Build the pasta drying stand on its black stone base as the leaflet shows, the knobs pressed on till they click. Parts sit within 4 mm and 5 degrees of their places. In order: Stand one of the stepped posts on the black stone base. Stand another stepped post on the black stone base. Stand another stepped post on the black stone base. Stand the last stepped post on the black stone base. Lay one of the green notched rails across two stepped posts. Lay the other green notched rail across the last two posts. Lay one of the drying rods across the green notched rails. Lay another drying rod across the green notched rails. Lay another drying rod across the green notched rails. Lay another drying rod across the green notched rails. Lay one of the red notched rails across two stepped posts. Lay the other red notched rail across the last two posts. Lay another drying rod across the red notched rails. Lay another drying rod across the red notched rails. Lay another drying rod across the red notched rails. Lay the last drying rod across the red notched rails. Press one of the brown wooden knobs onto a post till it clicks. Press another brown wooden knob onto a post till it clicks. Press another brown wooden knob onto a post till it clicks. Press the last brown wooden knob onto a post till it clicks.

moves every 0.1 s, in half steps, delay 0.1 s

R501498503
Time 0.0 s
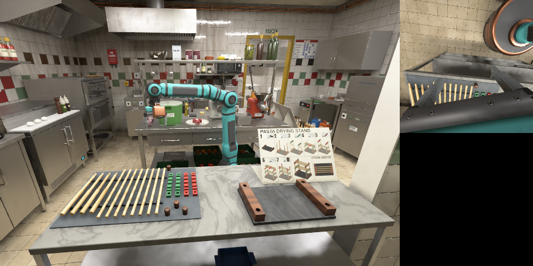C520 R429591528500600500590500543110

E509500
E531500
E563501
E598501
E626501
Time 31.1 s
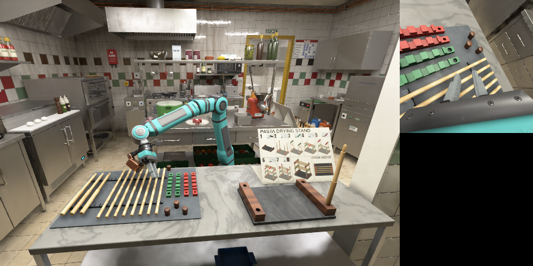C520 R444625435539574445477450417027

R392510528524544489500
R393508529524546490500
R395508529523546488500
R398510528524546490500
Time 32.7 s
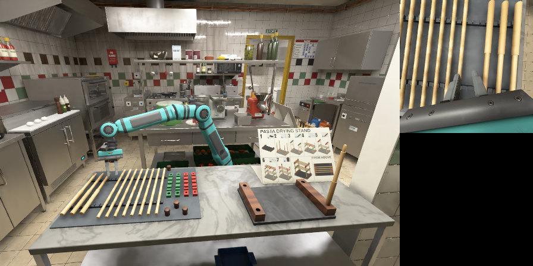C520 R384633450509593464405497468027

R431508523518542498500
R443506520515534498500
R460502516510526500500
R478502511
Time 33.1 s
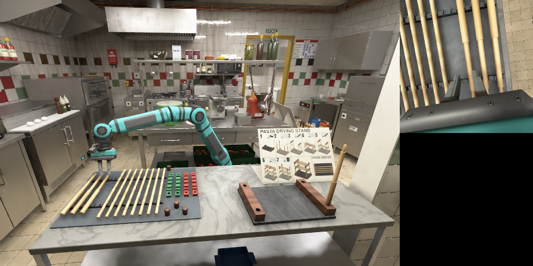C520 R375634453504596471401500487027

hold
R498498504
hold
hold
R500506500
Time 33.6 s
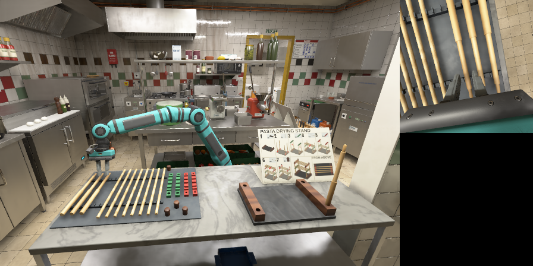C520 R373635454503596472400500490027

R502518498
R503538492
R503552488
R503552488500502500500
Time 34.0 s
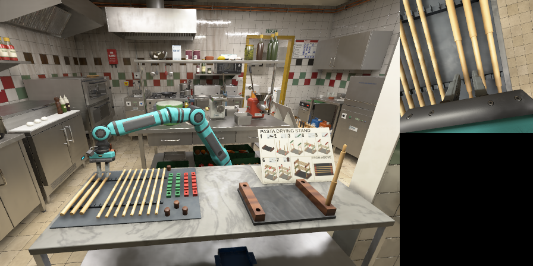C520 R374638453503596472400500490027

R503544490
hold
R502510498500500500500
hold
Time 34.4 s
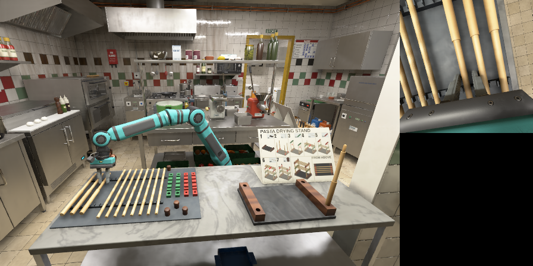C520 R374645451502596472400500491027

hold
R502498502500500500480
hold
hold
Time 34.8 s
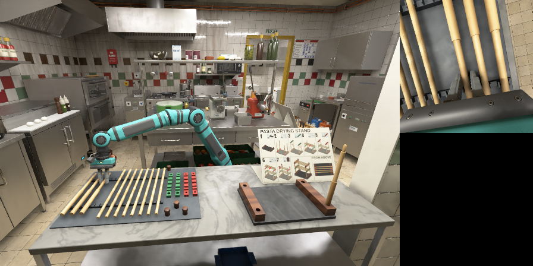C520 R374645451503596473400500491013

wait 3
R500484502
R500466502
R502436502500498500500
R506412503498492500500
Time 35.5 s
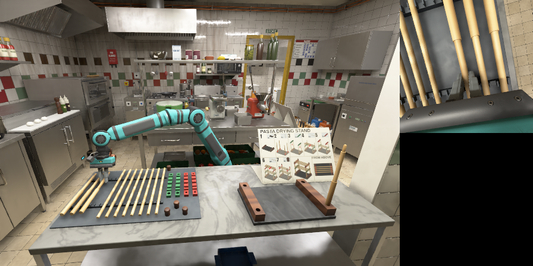C520 R374643451503596473400500491013

R518402500492480499500
R530404497488468499500
R541414495486458500500
R548420494484452501500
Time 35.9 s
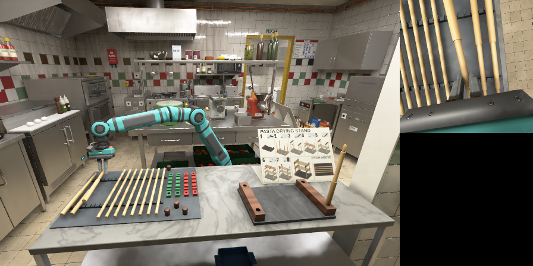C520 R377628450507595469403500477013

R551428493483450502500
R554432493481450501500
R556436494482450502500
R558438494481450502500
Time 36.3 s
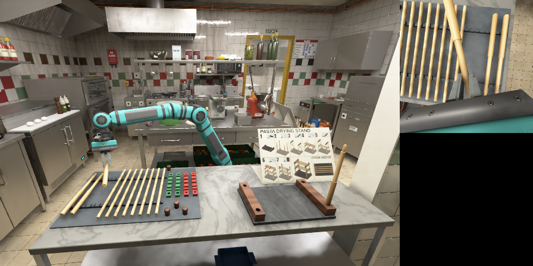C520 R385617449515592464412496452013

R560440494480450503500
R564442493481452504500
R565446493480452503500
R566448493481452505500
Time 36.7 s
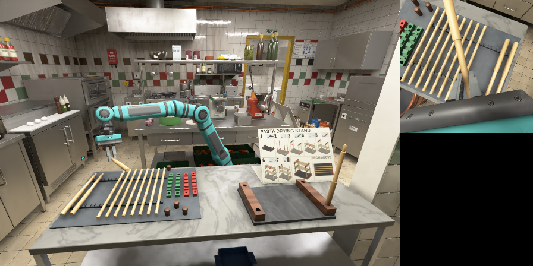C520 R393610448522589460426489434013

R569448494479452505500
R571448494477452505500
R575450493478452505500
R576454492479452505500
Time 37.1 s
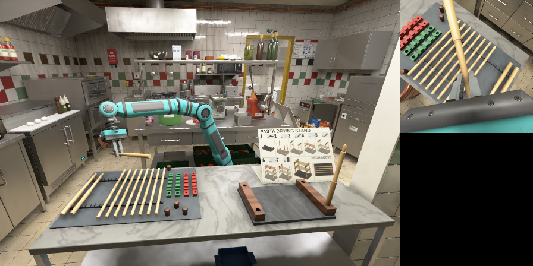C520 R404602446530585458445479419013

R578456493478452507500
R583456494476452506500
R585458494477454506500
R585460493476454505500
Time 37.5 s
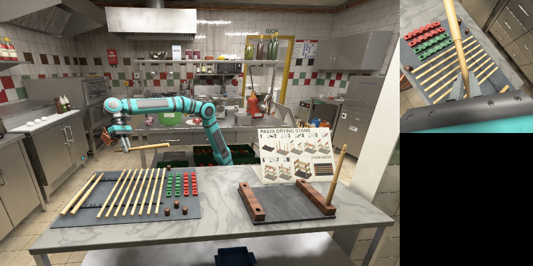C520 R418595444539581457472466410013

R588460493477454505500
R591462494475454506500
R594464493474454505500
R596464495474454505500
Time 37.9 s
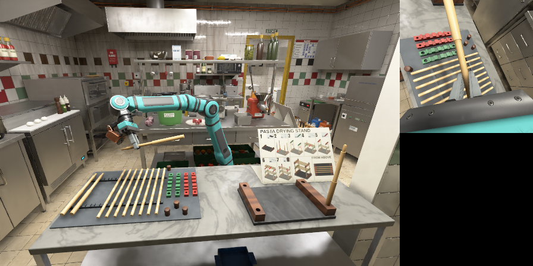C520 R430590443546578457492455411013

R598466493474454505500
R600468493474454506500
R603468492471456506500
R604470494471456504500
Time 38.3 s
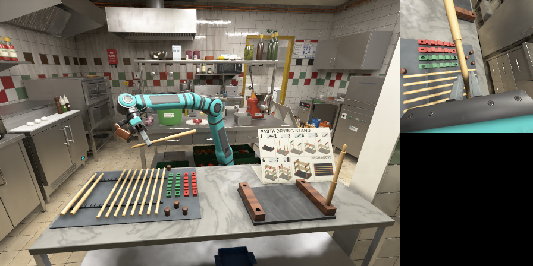C520 R447585441555573460518442420013

R606472493470456504500
R607472493472456504500
R610474493471456504500
R612472494470456503500
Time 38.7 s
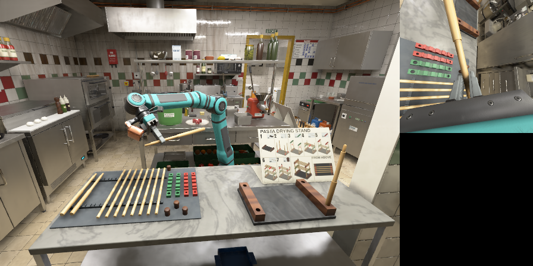C520 R461582440562569462535433434013

R612476494468458502500
R612476493467458501500
R615476495467458501500
R616478495467458501500
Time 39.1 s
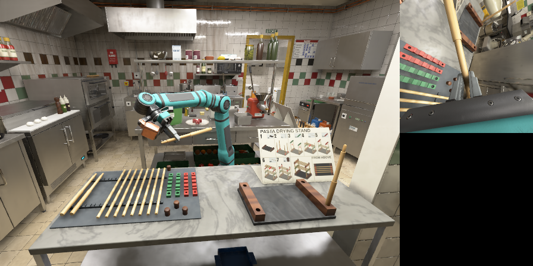C520 R480578438570563467550424459013

R619478494467460501500
R618480494466460499500
R619480495465462498500
R620480495464462497500
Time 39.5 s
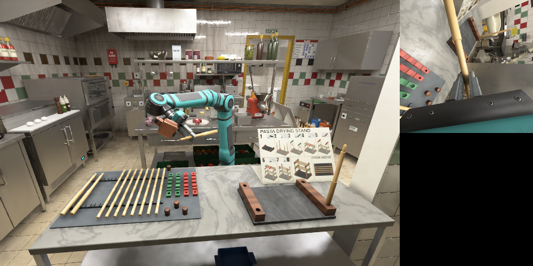C520 R496575437575559471556419482013

R621482496464462497500
R622482495463462497500
R624482496464462497500
R625484495462464496500
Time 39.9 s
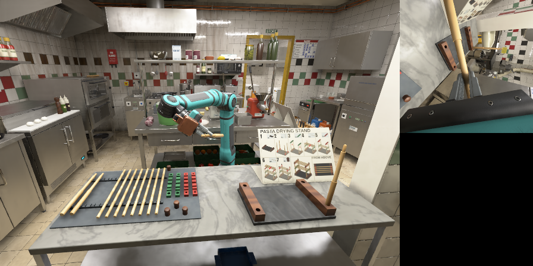C520 R515573436581553477556418510013

R626484497462464495500
R626484499462464495500
R626486498461466494500
R625488498461466494500
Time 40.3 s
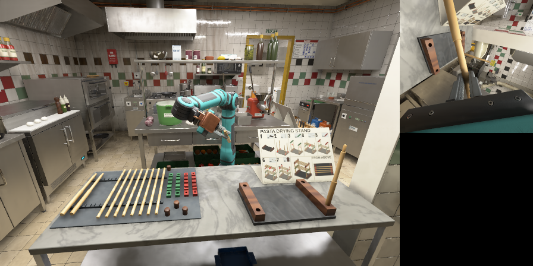C520 R535571434586547483550422537013

R628488498459466493500
R629488501459466493500
R630490503460468492500
R632490504460468491500
